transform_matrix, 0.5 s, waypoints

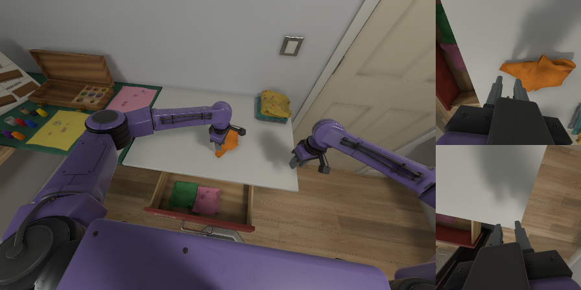R 459 -267 916, -2 5 -100, 37 -93 -5, 28. L 522 60 890, 1 0 -100, 95 -30 1, 27. Base. Head 9 57. Camera 119 10 1519, 53 8 -84, 15 -99 0
right matrix: 0.927 0.375 -0.023 0.459 0.375 -0.926 0.049 -0.267 -0.003 -0.054 -0.999 0.916; gripper: 0.028
left matrix: 0.302 0.953 0.014 0.522 0.953 -0.302 -0.003 0.060 0.002 0.014 -1.000 0.890; gripper: 0.027
base: 0.000 0.000 0.000
head: 0.150 1.000

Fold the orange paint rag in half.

right matrix: 0.927 0.375 -0.009 0.484 0.375 -0.927 0.027 -0.249 0.002 -0.028 -1.000 0.914; gripper: 0.026
left matrix: 0.022 1.000 0.021 0.498 1.000 -0.022 -0.004 0.059 -0.004 0.021 -1.000 0.866
